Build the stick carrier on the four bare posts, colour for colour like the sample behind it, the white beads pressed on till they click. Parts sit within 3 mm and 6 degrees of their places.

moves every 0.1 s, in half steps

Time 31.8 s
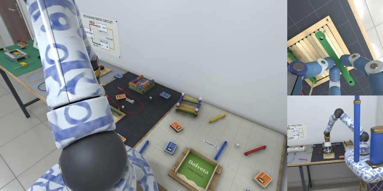C537 R444636401498600496401498514008t500490645i515509646m492504645e450510352

R500506500
R500508500
R502510501m503501499
R502512501
R500518500
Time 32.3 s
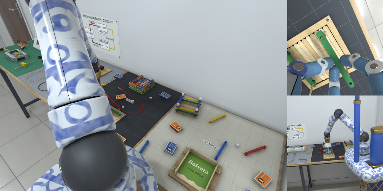C537 R445639401498600497401498514008t500489645i515509646m492503644e450512353

R500522500
R500524500
R501526498t500502499i494496497
R501526498
R500524500e491518509
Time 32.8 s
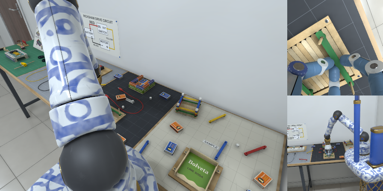C537 R445645401498600496401498514008t500490645i515508646m492503644e449516357

R500520500
R500512500
R500506500
hold
hold
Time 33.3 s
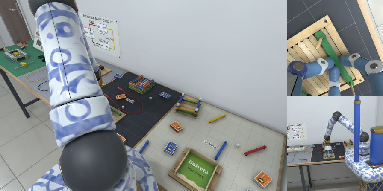C537 R444648401498600497401498514008t500490645i515508646m492503644e448518358

hold
Ri496497498m502501499
Rt500501500i499499500m501500500
Rt500499500i501500500m499500500
Rt500498500i501501500m499501500
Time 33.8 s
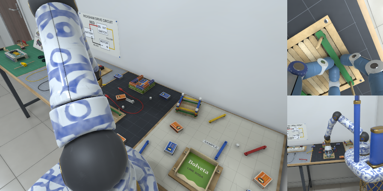C537 R444648401498600497401498514010t500489645i516509647m492503645e448518358

Rt500497500i501501500m498501500
Rt500497500i502501499m497502500
Rt500493501i505503500m493505501
Rt500492501m491506501
Rt500493501i503502500m492506501
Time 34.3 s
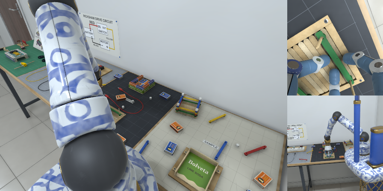C537 R444648401498600497401498514025t500481646i521512646m484508645e448518358

Rt500496501i499500500m495504501
Ri499500500m497503501
Rt500499500
Rt500499500
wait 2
R503468499
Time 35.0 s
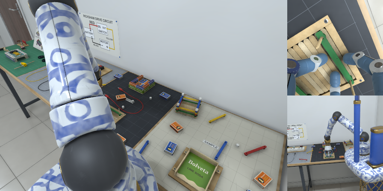C537 R444648401498600497401498514030t500477646i520512646m480511646e448518358

R510434498
R530416491500506500500
R554422487501514498500
R579444480499518497500
R596468475498520499500
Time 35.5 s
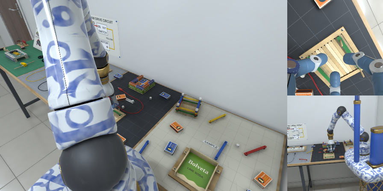C537 R458630398498600497403499524030t500477646i520512646m480511646e455505348

R604486474498520499500e543480491
R605496474499520497500e539486495
R606500473501520498500e542490499
R606500473501520498500
R606500473499520497500
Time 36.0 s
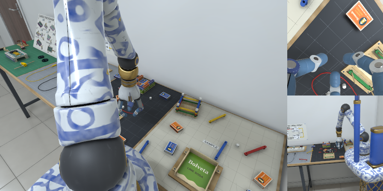C537 R486629390498600498409499542030t500477646i520512646m480511646e467501347

R604500472499520497500
R605500474501520498500
R605500474501518498500
R606500473498518499500
R604500474498520499500e546508505
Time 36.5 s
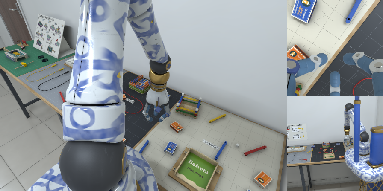C537 R514629383498600498418500557030t500477646i520512646m480511646e482501347

R604498474501520498500e544510504
R604500474501520498500
R606500473501520498500
R605500474501520498500
R606500473501520498500
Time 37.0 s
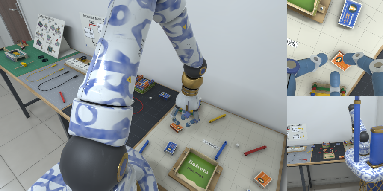C537 R542629376498600499430500571030t500477646i520512646m480511646e496505348

R604500472501520498500
R606500473501520498500e550528505
R606500473501520498500
R605500474501520498500
R605500474501520498500
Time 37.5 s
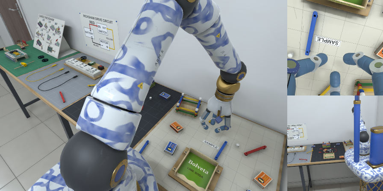C537 R570629368499600499444500583030t500477646i520512646m480511646e511512348

R604500474501520498500
R604500474501520498500
R606502473501520498500e559550495
R606508473501520498500
R598528476501520498500
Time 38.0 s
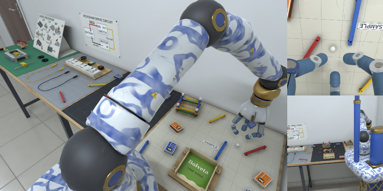C537 R598630361499600499460500592030t500477646i520512646m480511646e528525346

R584548478502518496500
R557562486502514496500
R529562493
R510540498501502498500
hold
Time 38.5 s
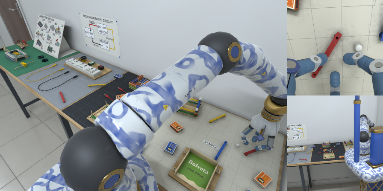C537 R609643358500600500468500595030t500477646i520512646m480511646e539541344

hold
hold
hold
hold
R510506498
R520514494
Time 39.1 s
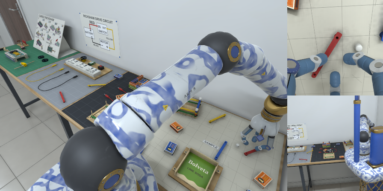C537 R609643358500600500468500595030t500477646i520512646m480511646e539541344

R521524492
R515528496
R508524497
R503518499
R500510500
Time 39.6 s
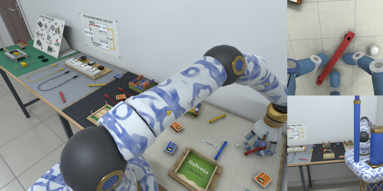C537 R613649357500600500468500595030t500477646i520512646m480511646e543548342

hold
hold
Rt500504500i496498500m503498500
hold
Rt500505500m504498500
Rt500505500i496498500m504498500
